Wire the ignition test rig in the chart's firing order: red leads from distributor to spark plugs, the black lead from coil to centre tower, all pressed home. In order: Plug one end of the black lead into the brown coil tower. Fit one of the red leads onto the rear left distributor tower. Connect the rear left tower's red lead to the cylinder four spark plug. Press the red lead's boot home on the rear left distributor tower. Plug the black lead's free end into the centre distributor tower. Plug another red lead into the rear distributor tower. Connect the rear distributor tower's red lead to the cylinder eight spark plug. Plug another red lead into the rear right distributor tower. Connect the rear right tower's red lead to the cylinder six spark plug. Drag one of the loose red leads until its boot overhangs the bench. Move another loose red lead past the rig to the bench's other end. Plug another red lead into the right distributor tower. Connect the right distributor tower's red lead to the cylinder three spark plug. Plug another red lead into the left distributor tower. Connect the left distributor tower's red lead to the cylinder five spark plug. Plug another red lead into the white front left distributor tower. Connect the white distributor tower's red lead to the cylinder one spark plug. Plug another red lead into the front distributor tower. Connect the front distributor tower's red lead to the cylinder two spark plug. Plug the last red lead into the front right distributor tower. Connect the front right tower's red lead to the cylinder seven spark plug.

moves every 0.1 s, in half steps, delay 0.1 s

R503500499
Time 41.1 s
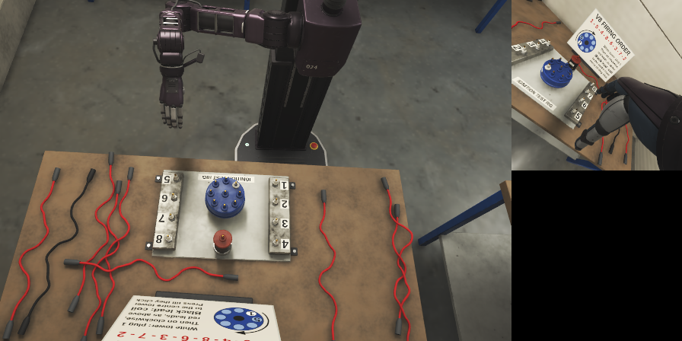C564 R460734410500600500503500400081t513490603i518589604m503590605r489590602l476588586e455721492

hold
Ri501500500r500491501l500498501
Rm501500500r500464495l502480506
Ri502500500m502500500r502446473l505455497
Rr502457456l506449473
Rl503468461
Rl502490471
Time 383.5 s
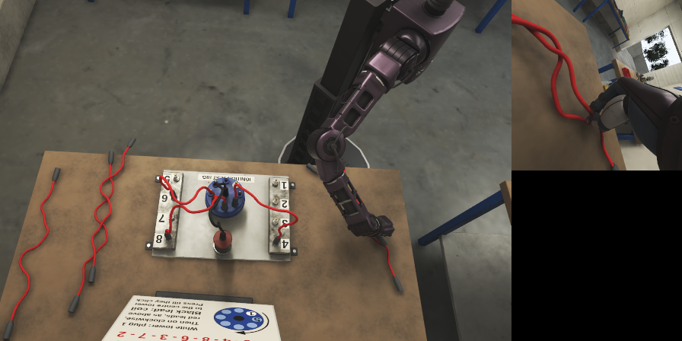C564 R625798341521595477585494552006t512526605i520541605m505548605r492533551l482533546e565722381

R467482467499522502500t502517495m500493497r500500498l500501498
R462488467500522500500
R459494468500522500500r500501498
R459498470500524500500i497492497l500501499
R458500468499524502500t502518494m499492497
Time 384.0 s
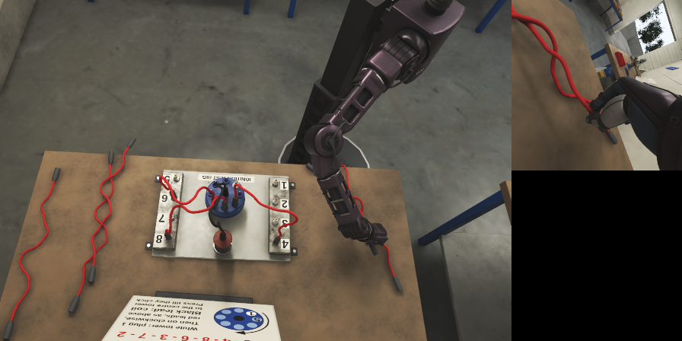C564 R615796333516595474593494535006t512526605i520542606m506548605r492534548l482534544e562718382

R460502467500524500500t502516495r499501499e498496499
R465508466500522500500
R468514464498522499500
R473520463498520499500r500501499
R475524462498518499500
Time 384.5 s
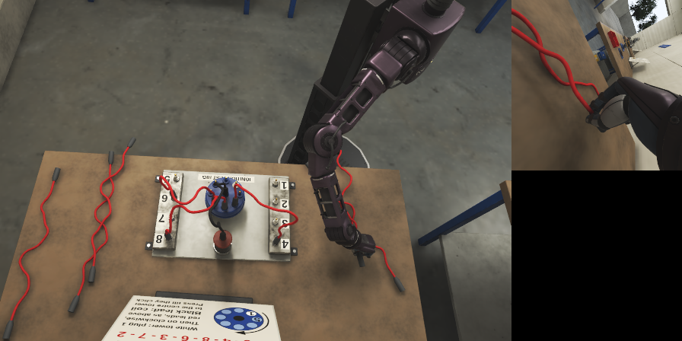C564 R607798324511595471598494518006t512526605i520542606m505548606r491535547l482535543e562719382

R480530467500514500500
R486538474500510500500
R494534484t502519494i498491496m499492496
R499520493t502517495i498492497m499492497
hold
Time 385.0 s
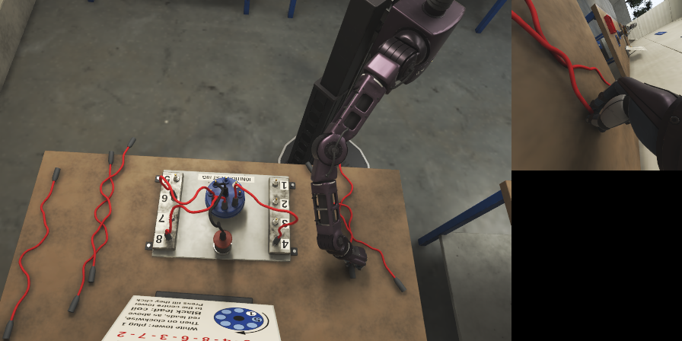C564 R603806317510595470599493509005t513527605i521541605m505548605r492536547l482535543e570730381

hold
Rt502520494i497492497m500491496
Rt502521492i497491496m500490495
Rt502522492i496490496m500489495
hold
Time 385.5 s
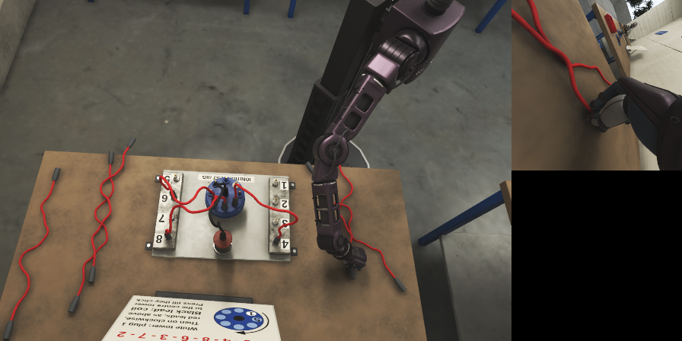C564 R602806317509595470599493509005t513527605i521541605m506548606r492536547l482535543e570730381

Rt502522492
hold
hold
hold
hold
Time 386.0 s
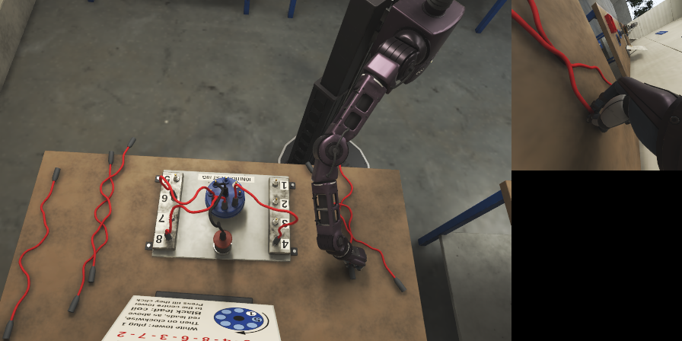C564 R602806317509595470599493509005t512527605i518542605m506548606r492536547l482535543e570730381

hold
hold
hold
Rt502517494i500493497m499494496r500500501l500500501
Rt502503498i502508501m500504499r500499505l501499503
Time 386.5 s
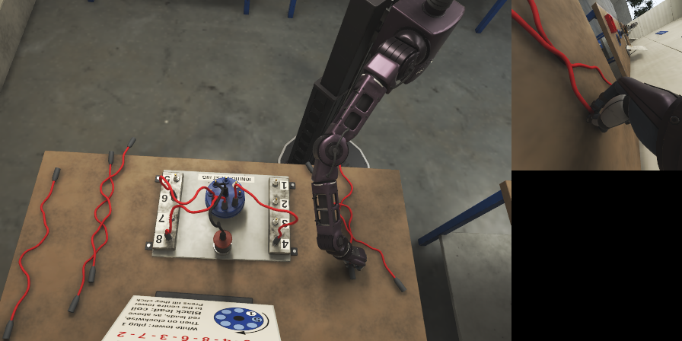C564 R602806317509595470599493509005t512527605i518542605m506548606r492536547l482535543e570730381

Rt501492499i502518500m500513499r500499504l501498506
Rt500488500i501519500m500513500r500499506l500499503
Rt500488500i500518499m499511500
Rt500493500i500514499m499504500r500499504l500500501
Ri500506499m499501500r500500502l501499502
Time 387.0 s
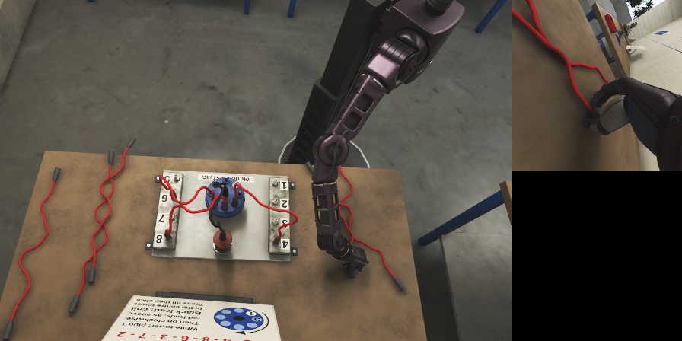C564 R603806317509595470599493509033t512518604i520563605m506563605r492534554l482533547e570730381

R501498503t501496500i500500501r500500501
R499474508t501496501i500497501
R495442515i500497501l500500501
R493428521t500501500
R495434522
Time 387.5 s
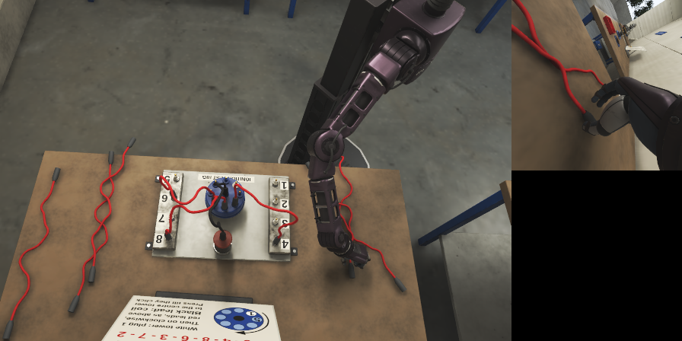C564 R601798319509595470599494509036t513514605i520563605m505563605r492534556l482532550e563721382

R499456517
R503476508t500501500e489484504
Re497508507
R502500501
R502502501
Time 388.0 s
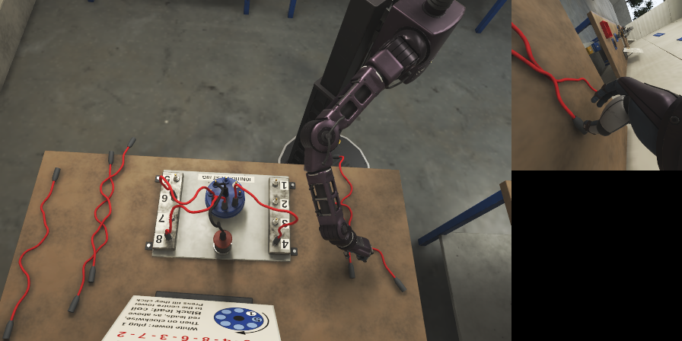C564 R601792321509595470599493509034t513516604i520563606m505563605r492534555l482532550e559715383

hold
hold
R501498503
R501496503
hold
hold
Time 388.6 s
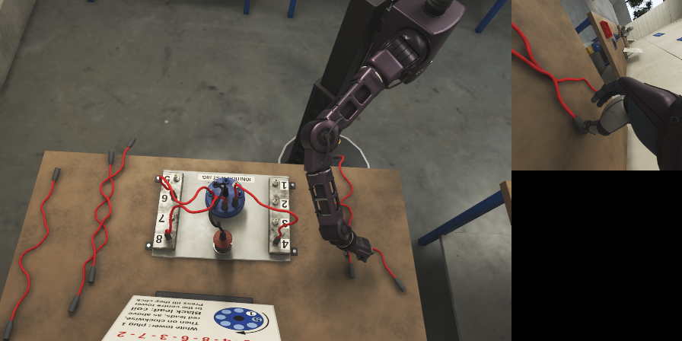C564 R601792321509595470599493509034t513516604i520563606m505563605r492534555l482532550e559716383

hold
B500501498
B500506490
B499513478
B499520467
B500526456
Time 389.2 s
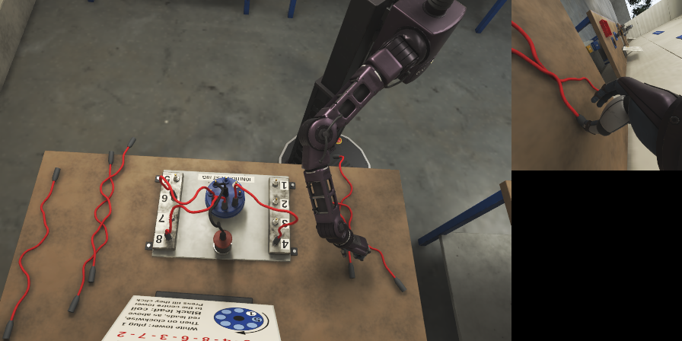C564 R597792324508595470600493505034t513516604i520563606m505563605r492534556l482532550e557715391

B500532446
B500537438
B500541431
B500544426
B501546423
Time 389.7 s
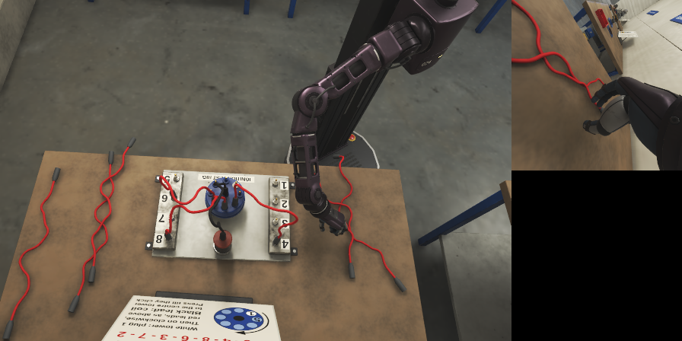C564 R581792344502595469599493486034t513516604i520563606m505563605r492534556l482532550e554715415

B501548420
B501548420
B501547421
B501545424
B500542428
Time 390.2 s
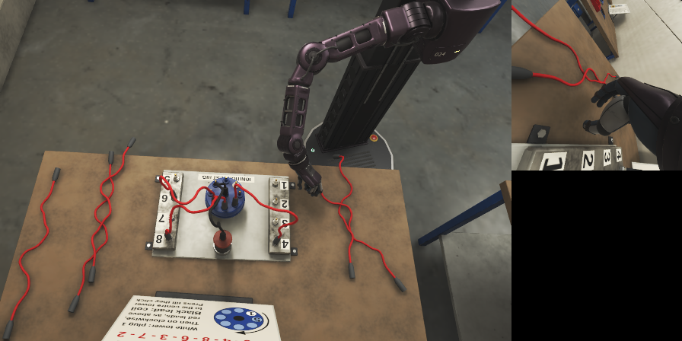C564 R563791383492595469589493455034t513516604i520563606m505563605r492534556l482532550e561716462

B500538434
B500534443
B500529452
B499523461
B499516473
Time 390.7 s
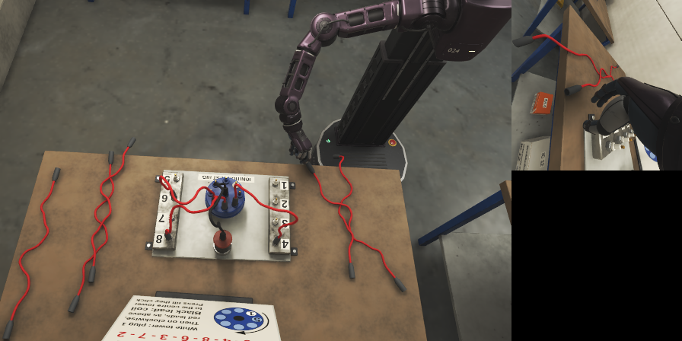C564 R558792410486595472578493438034t513516604i520563606m505563605r492534555l482532550e571716484

B500509485
hold
hold
hold
hold
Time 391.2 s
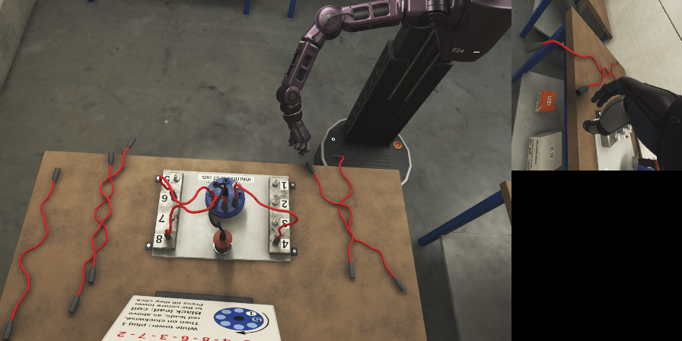C564 R558792416485595473575493434034t513516604i520563606m505563605r492534556l482532550e574716490

hold
R511496496505514498500
R516496490510528493500e497488503
R519496487513536491500
R517494488511536490500
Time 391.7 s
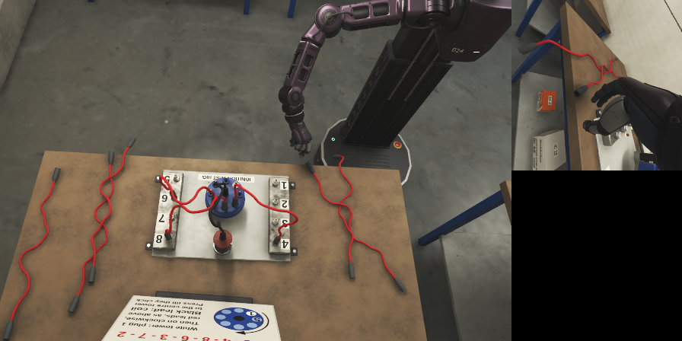C564 R560792415484596479566494426034t513516604i520563606m505563605r492534556l482532550e573713490

R515492487510538492500
R514494489509538491500
R516496490509538491500
R516496490509536491500
R514496489508538493500
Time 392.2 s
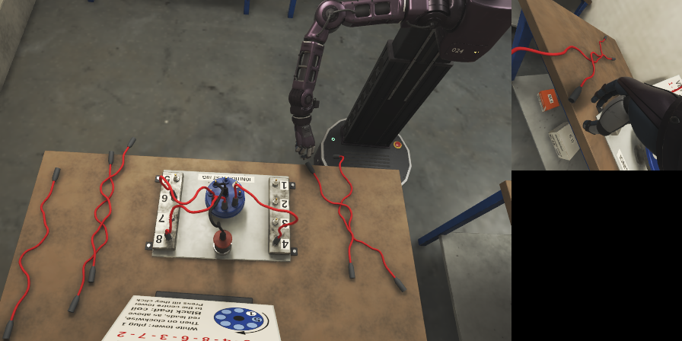C564 R563791413487599491542497409034t513516604i520563606m505563605r492534556l482532550e572708488

R513496491506538492500
R513496491504538491500
R515496491504540491500
R515496491502540490500
R515496491501540492500
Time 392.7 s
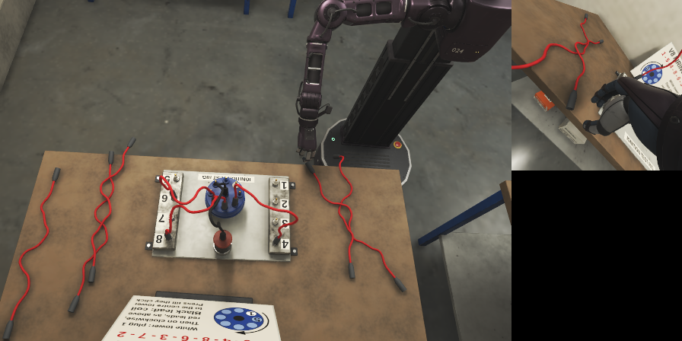C564 R566790411493600499511500401034t513516604i520563606m505563605r492534555l482532550e572705486

R513496491500540491500
R513496491499540493500
R512498492499540493500
R512498492497540492500
R513498495496540494500
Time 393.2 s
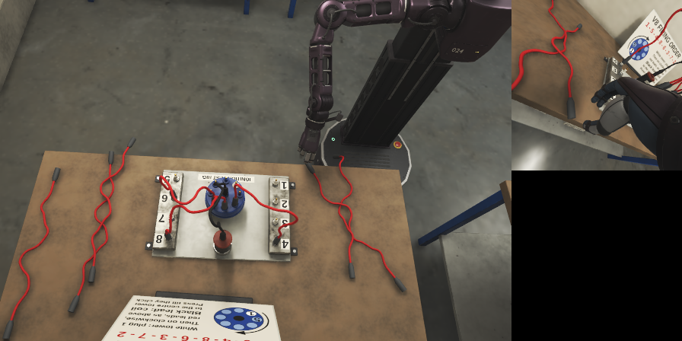C564 R569789409501600501473501404034t513516604i520563606m505563605r492534556l482532550e572707486

R514496493494538493500
R512496492494538493500
R512496492492538494500
R514500493492540494500
R513504495492540494500
